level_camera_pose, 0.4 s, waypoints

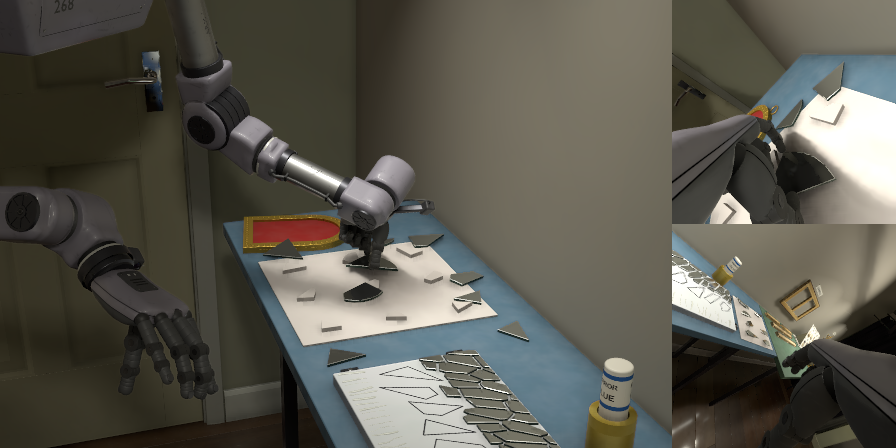R -199 567 893, 8 91 -41, 86 -27 -44, 96, tips 15 -12 123, 26 105 124, 5 106 125, -16 106 122, -40 102 103. L 53 726 1566, -13 99 -2, 22 1 -97, 34, tips 16 -13 112, 24 -80 112, 5 -43 74, -11 -40 66, -27 -38 59. Base. Camera 1539, 0 38 92, 100 1 0
R450642473508591459586473456096t500500500i500500500m500500500r500500500l500500500 L513681641487599498522501403034t500500500i500500500m500500500r500500500l500500500 B500500500

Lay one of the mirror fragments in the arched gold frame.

L514682641488599498521501402027t500495496i500505497l500500501
